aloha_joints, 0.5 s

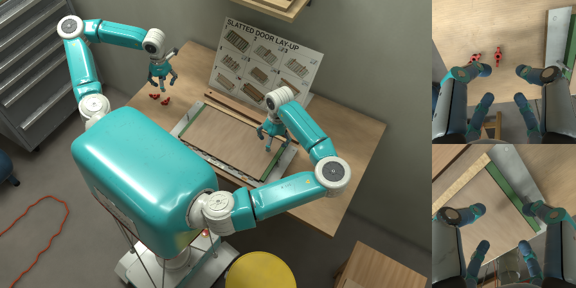R joints 91 59 -69 109 -78 95 55, 429 -194 920, -4 -3 -100, -96 -27 5, 65, tips 0 -39 123, 39 0 123, 0 39 123, -39 0 123. L joints 94 85 -74 129 -73 87 19, 363 292 936, 1 0 -100, 71 -71 1, 45, tips 0 29 123, 30 0 124, 0 -29 123, -29 0 123. Torso joints 332. Base. Camera -227 -539 2005, 40 38 -84, 66 -75 -3
[1.639, 1.489, -1.289, 2.247, -1.273, 1.515, 0.328, 0.36, 0.000, 0.029, 0.123, 0.030, 0.000, 0.124, 0.000, -0.029, 0.123, -0.029, 0.000, 0.123, 1.594, 1.022, -1.210, 1.908, -1.364, 1.654, 0.957, 0.52, 0.000, -0.039, 0.123, 0.039, 0.000, 0.123, 0.000, 0.039, 0.123, -0.039, 0.000, 0.123, 0.332, 0.000, 0.000, 0.000]

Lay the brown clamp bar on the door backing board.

[1.641, 1.489, -1.287, 2.246, -1.270, 1.517, 0.327, 0.36, 0.000, 0.030, 0.123, 0.031, 0.000, 0.123, 0.000, -0.028, 0.123, -0.029, 0.000, 0.123, 1.727, 0.536, -1.332, 1.262, -1.364, 1.649, 1.468, 0.52, 0.000, -0.040, 0.123, 0.040, 0.000, 0.123, 0.000, 0.040, 0.123, -0.039, 0.000, 0.123, 0.331, 0.000, 0.000, 0.000]
